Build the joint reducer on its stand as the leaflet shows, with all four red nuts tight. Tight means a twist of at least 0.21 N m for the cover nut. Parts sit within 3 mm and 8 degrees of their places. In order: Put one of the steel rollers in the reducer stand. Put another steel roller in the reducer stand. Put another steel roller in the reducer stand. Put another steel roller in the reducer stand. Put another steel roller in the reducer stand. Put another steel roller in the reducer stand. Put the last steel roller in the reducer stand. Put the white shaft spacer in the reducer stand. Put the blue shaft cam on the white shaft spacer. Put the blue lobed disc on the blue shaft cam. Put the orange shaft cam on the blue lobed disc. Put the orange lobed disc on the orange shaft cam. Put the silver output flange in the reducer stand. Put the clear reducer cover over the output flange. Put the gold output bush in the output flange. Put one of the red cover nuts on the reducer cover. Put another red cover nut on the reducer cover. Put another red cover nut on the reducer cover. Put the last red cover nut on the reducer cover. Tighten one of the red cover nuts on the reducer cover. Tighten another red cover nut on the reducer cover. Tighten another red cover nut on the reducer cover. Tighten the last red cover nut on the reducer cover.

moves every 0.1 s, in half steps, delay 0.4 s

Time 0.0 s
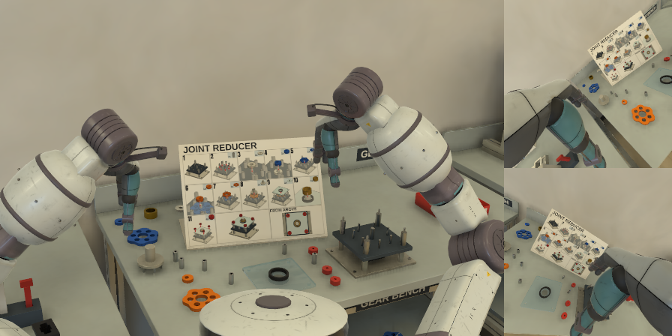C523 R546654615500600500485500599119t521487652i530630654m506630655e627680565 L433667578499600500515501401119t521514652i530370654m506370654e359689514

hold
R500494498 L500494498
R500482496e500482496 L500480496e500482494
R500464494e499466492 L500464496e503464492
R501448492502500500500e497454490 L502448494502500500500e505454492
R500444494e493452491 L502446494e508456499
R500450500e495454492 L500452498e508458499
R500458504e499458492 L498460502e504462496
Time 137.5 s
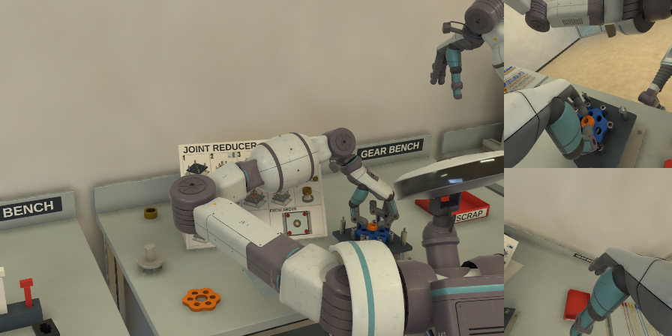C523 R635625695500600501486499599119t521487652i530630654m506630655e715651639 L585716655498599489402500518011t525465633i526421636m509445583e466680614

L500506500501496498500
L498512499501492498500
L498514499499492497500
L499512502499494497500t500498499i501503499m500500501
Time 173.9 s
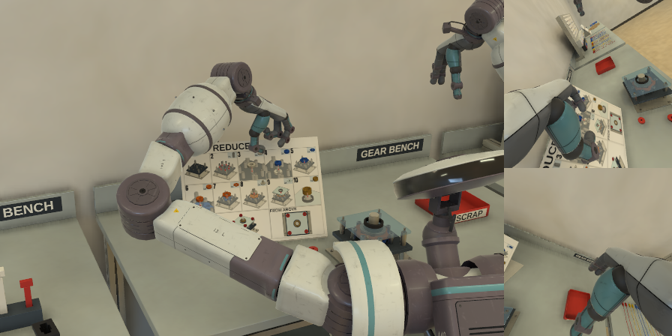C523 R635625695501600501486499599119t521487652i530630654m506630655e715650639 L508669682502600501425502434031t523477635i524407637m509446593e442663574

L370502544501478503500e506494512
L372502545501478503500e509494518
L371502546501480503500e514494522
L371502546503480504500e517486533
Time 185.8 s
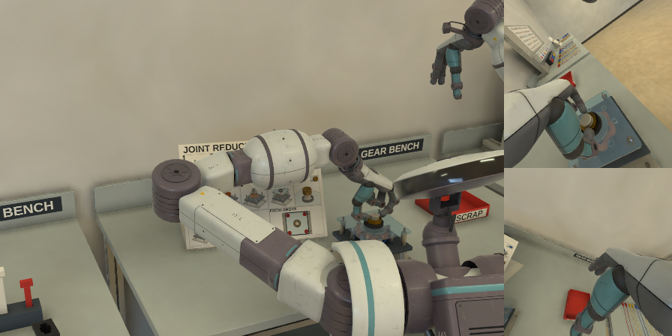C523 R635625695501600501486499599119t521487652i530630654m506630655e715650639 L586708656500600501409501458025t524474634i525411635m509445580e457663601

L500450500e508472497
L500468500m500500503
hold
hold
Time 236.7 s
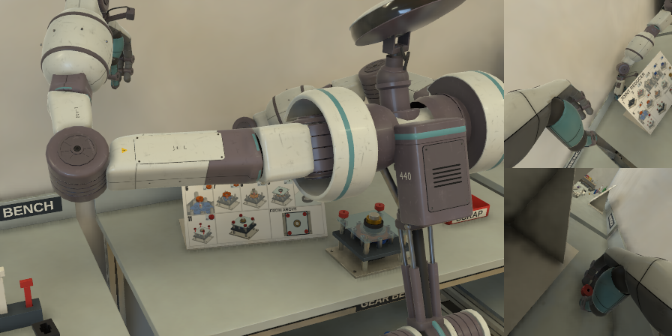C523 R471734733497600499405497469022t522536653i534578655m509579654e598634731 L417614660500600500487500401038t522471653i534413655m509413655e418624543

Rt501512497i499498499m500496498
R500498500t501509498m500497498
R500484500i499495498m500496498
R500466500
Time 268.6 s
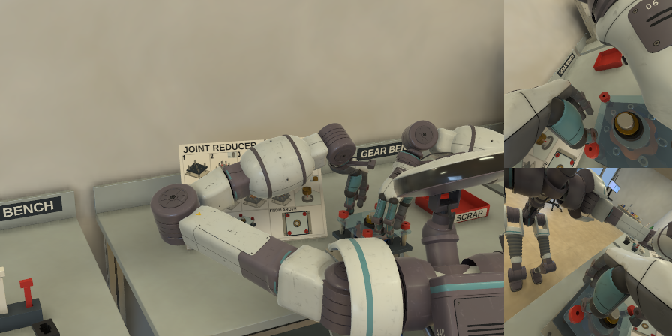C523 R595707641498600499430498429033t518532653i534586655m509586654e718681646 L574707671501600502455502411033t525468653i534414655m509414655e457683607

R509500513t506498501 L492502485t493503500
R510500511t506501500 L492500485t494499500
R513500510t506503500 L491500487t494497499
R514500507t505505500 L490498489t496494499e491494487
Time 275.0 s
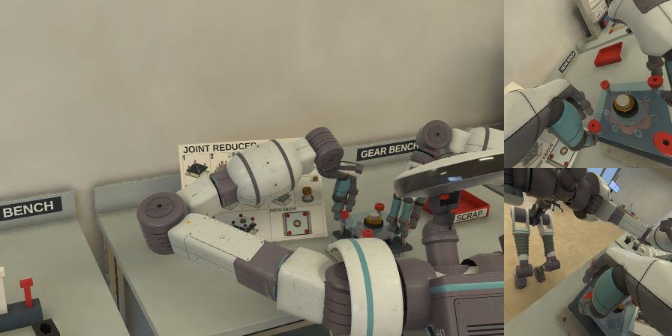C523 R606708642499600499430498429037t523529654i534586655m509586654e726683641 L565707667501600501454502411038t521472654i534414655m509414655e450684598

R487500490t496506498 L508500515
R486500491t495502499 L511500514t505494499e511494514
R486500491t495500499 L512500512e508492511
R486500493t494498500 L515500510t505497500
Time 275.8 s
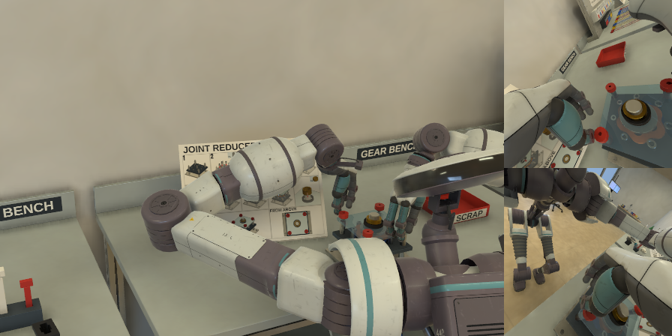C523 R601708637499600499430498429028t521537652i534586655m509586654e724682642 L567707673501600502454502411030t520464652i534414655m509414655e453684602

R484502510t497492501 L520502496t504507501
R485502513t497492501e485490508 L519502493t504508502
R488502516t497491501e488492507 L516502490t503509502
R491500518t498491501 L513502486t502509502
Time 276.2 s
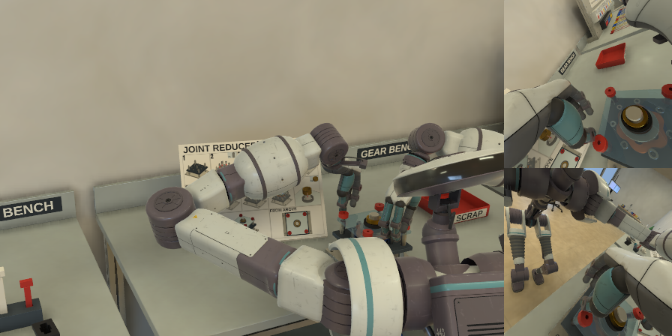C523 R598708637499600499430498429031t520535652i534586655m509586654e721682644 L570707674501600501454502411029t522464652i534414655m509414655e455684605

R497502521t499490501 L510502483t500510501
R500502520t500490502 L509504482t499510501
R504502520t501489502 L504504482t497511501
R507502519t502489502 L501502483t496510501
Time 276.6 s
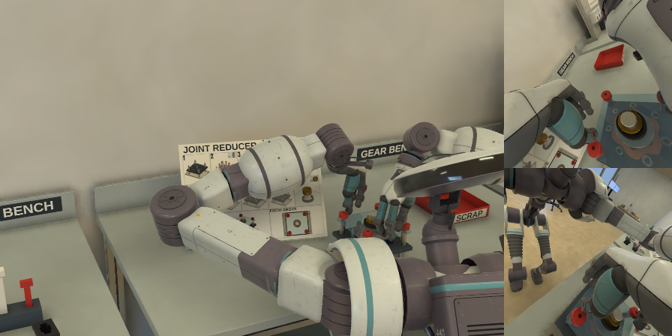C523 R596708640499600498430498429033t519533652i534586655m509586654e719681646 L573707672501600501454502411031t525466653i534414655m509414655e457684607

R509504518t504490501 L497502483t495510501
R510502516t505492501 L494502484t493508500
R509502513t505496501 L492502485t493505500e491494487
R511500510t506499501 L491500487t494502500
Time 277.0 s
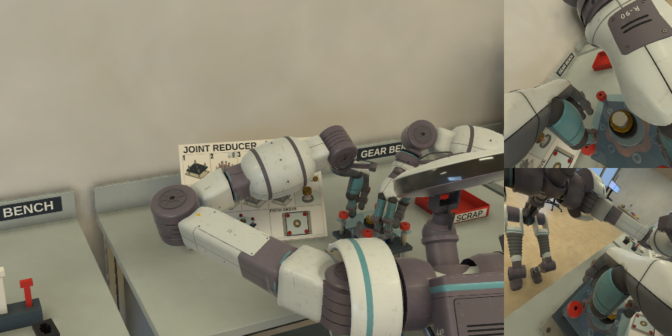C523 R596708644498600498430498429038t517527653i534586655m509586654e718681646 L575707669501600502455502411037t526471654i534414655m509414655e457683607

R514500509t506500500 L490500489t494501500
R514502507t506501500 L490500489t494499500
R515502505t505502500 L488500492t495498499
R517500501t505503500 L486500493t496497499
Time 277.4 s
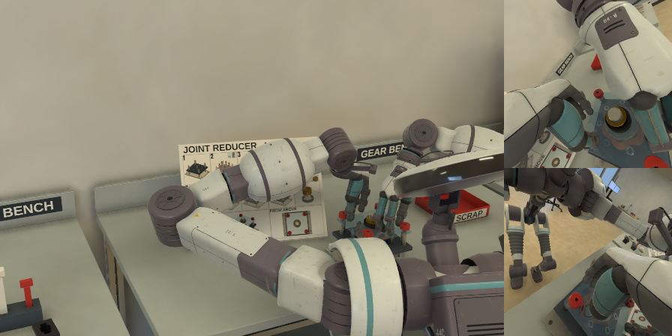C523 R598708646498600499430498429042t519524654i534586655m509586654e719682646 L573708666501600502455502411042t523476654i534414655m509414655e455683604

R516500499t505503500 L485500495t497496499
R515502496t505504500 L486500498t498495499
R514502493t504505499 L486500502t499495499
R514500493t504506499 L485500504t500495500
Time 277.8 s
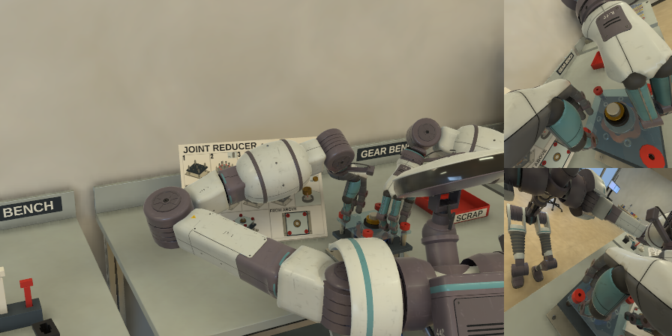C523 R601708647498600499430498429040t521525654i534586655m509586654e721683644 L571708664501600502455502411041t519475653i534414655m509414655e453683602

R511500490t503506499e513494491 L486500507t500495500
R510500487t502506499 L488500507t501495500
R507500486t502506499 L489500510t501495499
R505500485t501507499 L490500513t501494499
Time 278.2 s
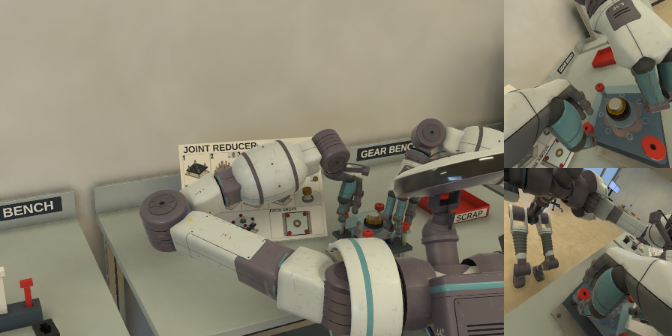C523 R603708647498600499430498429039t523526654i534586655m509586654e724683643 L568708664501600502454502411039t519473653i534414655m509414655e451684599

R502500486 L491500514
R501500485t500507499 L495500515t500493499
R497500483t499507499 L497500516
R494500484t498507499 L499500517
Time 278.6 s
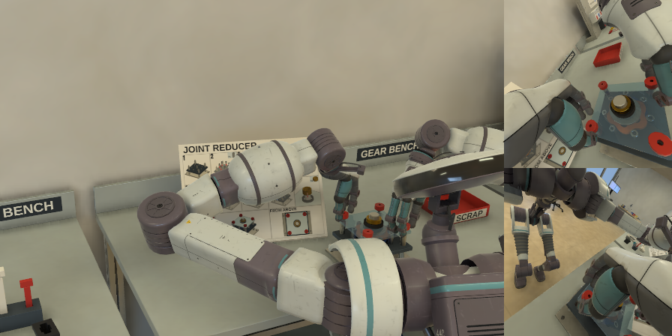C523 R605708644498600499430498429038t524528653i534586655m509586654e726683641 L565708666501600501454502411038t521472654i534414655m509414655e450684598

R491500487t498507499 L503500517t502493499e506492507
R490500489t497507499 L506500516t503493499
R487500490t496506499 L508500515
R487500490 L511500514t505494499
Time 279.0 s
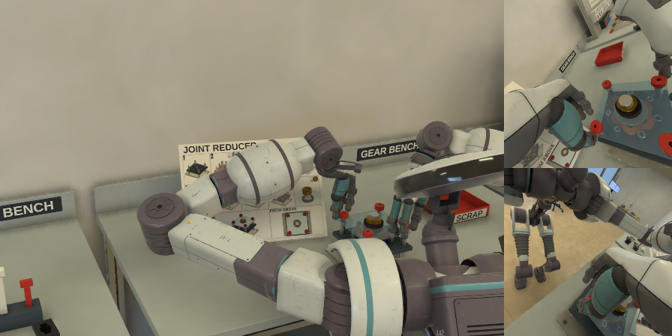C523 R605708641499600499430498429036t524529653i534586655m509586654e726683641 L565708669501600501454502411037t519471653i534414655m509414655e450685598

R486500491t495501500 L512500512
R485500495t495500500 L515500511t506496499
R482500496t494499500 L516500508t506498500
R480500500t494497500e487492509 L519500507t506500500
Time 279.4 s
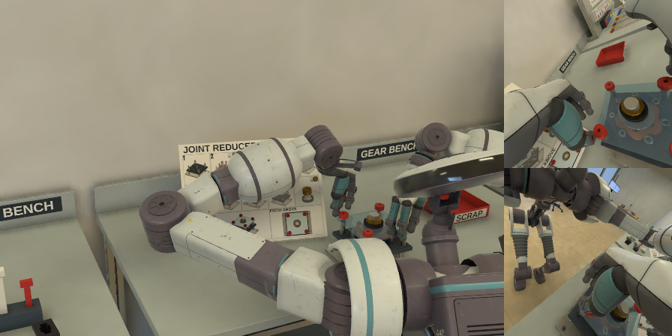C523 R603708639499600499430498429031t524534653i534586655m509586654e725683641 L565708672501600501454502411034t518468653i534414655m509414655e452684600

R481500502t494496500 L520502505t506502501
R484500506t495494500 L520502500t505504501
R485502508t497493500 L520504496t504506502
R485502513 L519502493t502507502
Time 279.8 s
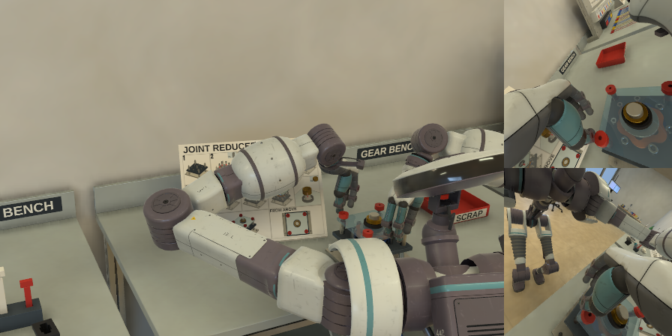C523 R600708637499600499429498429030t521536653i534586655m509586654e723682643 L569707674501600502454502411029t521464652i534414655m509414655e454684603

R488502516t497492501 L516504490t501508502
R491502520t498492501 L513504486t501508501
R495502520t500492501 L510504483t500509501
R500502520t500491502 L509502482t499510501
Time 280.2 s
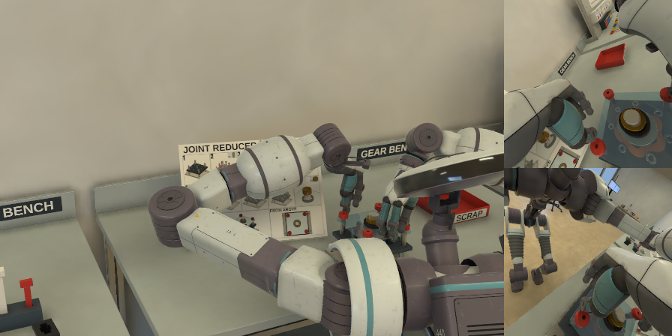C523 R597708638499600498430498429031t520534652i534586655m509586654e720681645 L572707674501600502454502411031t524465653i534414655m509414655e456683606

R501502516t501490502 L505502485t498511501
Rt503491502 Lt496511501
R503502504t504491501
Rt505492501 Lt494509501
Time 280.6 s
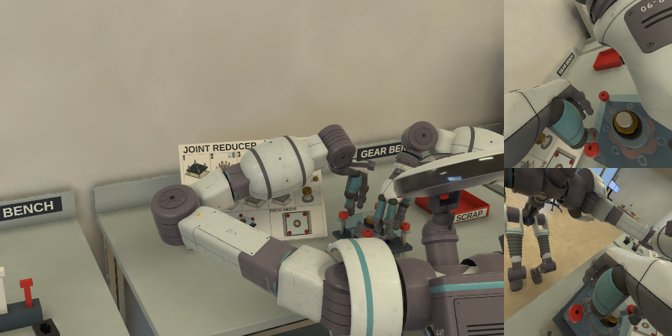C523 R595708642498600498430498429034t517532653i534586655m509586654e718682646 L574707670501600502454502411033t526467653i534414655m509414655e457683607

Rt506492501
Rt507492501 Lt493508501
R506502505t507492501 L496504494t492508500
R508502511t508492501 L496504489t491507500
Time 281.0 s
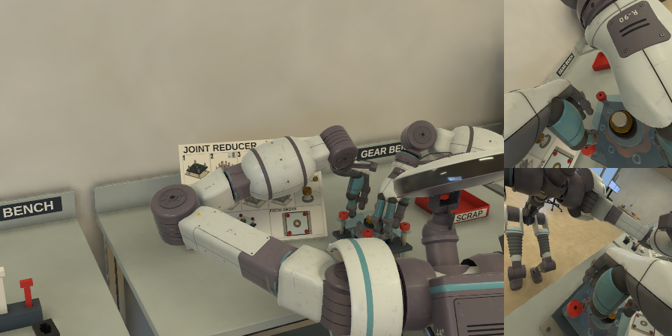C523 R595708643498600499430498429035t517530653i534586655m509586654e718682647 L575707670501600502455502411036t526470653i534414655m509414655e457683607

R511502514t508491501 L493504486t491507500
R513500515t509490502 L492502485t490507500
R514502513 L492502485
R515502511t508490502e513492491 L491502487t491505500
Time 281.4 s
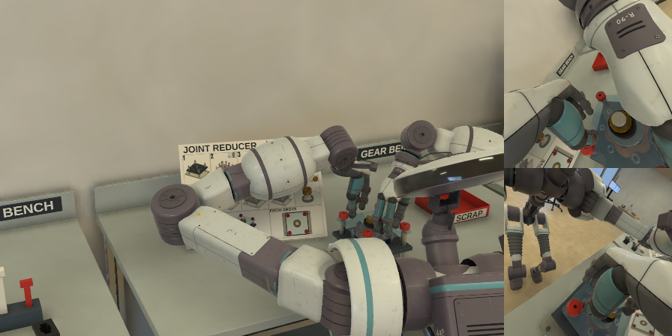C523 R595708644498600499430498428034t518531653i534586655m509586654e718682647 L575707669501600502455502411036t525471653i534414655m509414655e457683607

R519502511t508489502e513494491 L489502490
R522502510t508487502 L488500492t493500499
R522504506t509491501 L487500494t494497499
R517502501t507496500 L486498496t496496499
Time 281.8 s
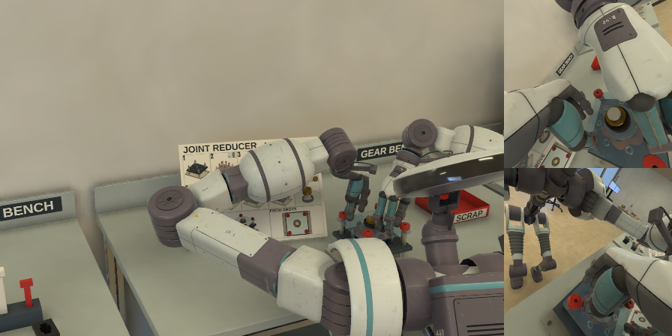C523 R597708646498600499430498428033t520533653i534586655m509586654e718682646 L573708666501600502455502411041t521476654i534414655m509414655e455683605

R514502498t503501499 L484500497t498495499e490494484
R512500497t496507499 L483500499t499494499
R515500496t494508499 L482500500t500493499
R517500497t494507499 L483502499t502494500
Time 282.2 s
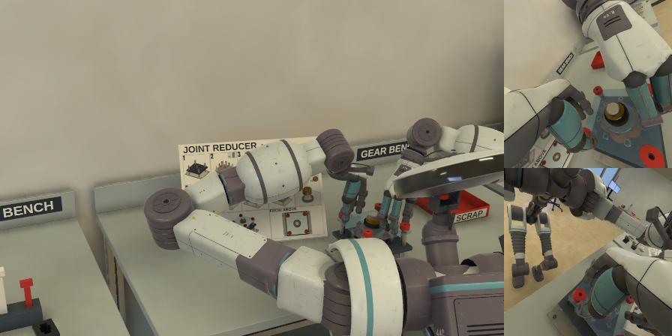C523 R601708647498600499430498429045t528520654i534586655m509586654e721682644 L571708664501600502455502411042t517476653i534414655m509414655e453684602

R512500499t496506499 L489500499t502495500
Rt498505499 L496500500t502496500
R500500500t499504500 Lt502497500
Lt503497500
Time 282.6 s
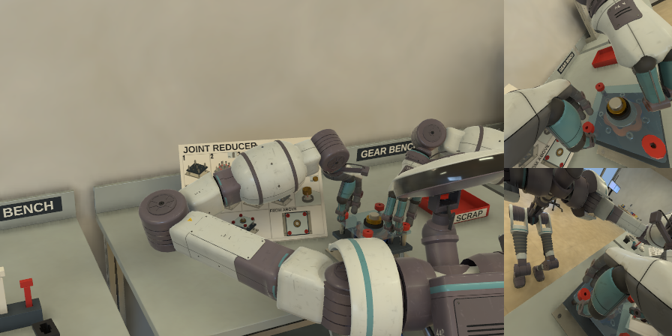C523 R604708647498600499430498429038t522527653i534586655m509586654e724683642 L567708664501600502455502411036t518471653i534414655m509414655e451683599

Rt500504500
R503500504500492500500 L499500497500490500500t502498499
R506500507500480500500 L496500494500478500500t502498499
R506500507500472500500 L497500492500468500500
R505502504500468500500t500503499i500499500e471502519 L497500492499464502500i500502500m500502500
